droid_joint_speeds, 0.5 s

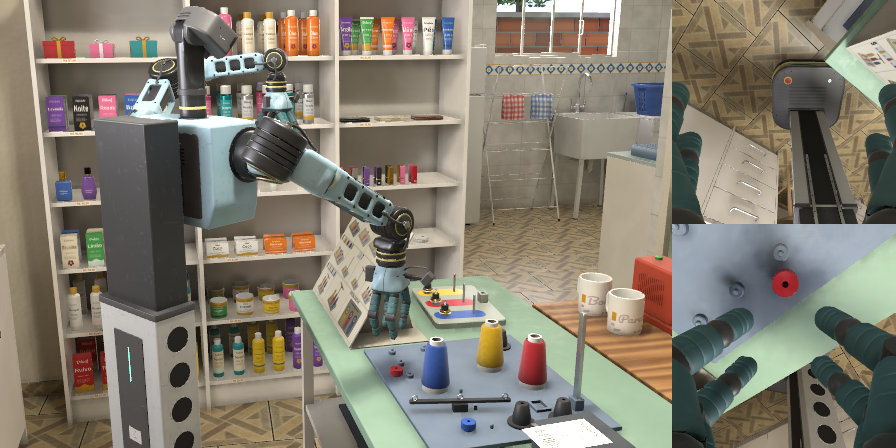R joints 72 142 -108 131 82 -59 153, 124 -502 115, -1 0 -100, -96 -27 1, 37, tips 18 -26 131, 19 27 131, -19 27 131, -19 -27 131. L joints 128 34 -107 89 -59 97 -38, 472 147 417, 0 0 -100, 0 -100 0, 112, tips 19 66 131, 19 -66 131, -19 -66 131, -19 66 131. Torso joints 736. Base. Camera -1009 -1306 672, 75 62 -24, 64 -77 -1

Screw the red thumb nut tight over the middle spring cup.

[0.03, -0.24, -0.30, -0.16, -0.20, 0.25, 0.15, 0.67, 0.000, 0.000, 0.000, 0.000, 0.000, 0.000, 0.000, 0.000, 0.000, 0.000, 0.000, 0.000, 0.00, 0.01, 0.00, 0.01, 0.00, 0.00, 0.00, 0.00, 0.000, 0.000, 0.000, 0.000, 0.000, 0.000, 0.000, 0.000, 0.000, 0.000, 0.000, 0.000, 0.000, 0.000, 0.000, 0.000]
